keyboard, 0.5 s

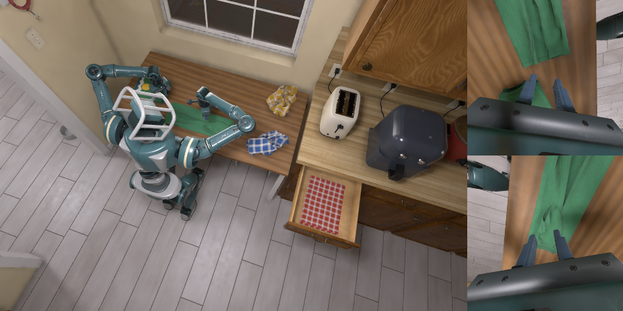R -144 1295 870, 0 100 1, -20 -1 98, 33. L -424 1295 1014, 0 100 0, -74 0 -67, 33. Base. Camera 2278, 2 91 42, 100 -2 0

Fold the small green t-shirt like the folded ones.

B -29 45 -0.1
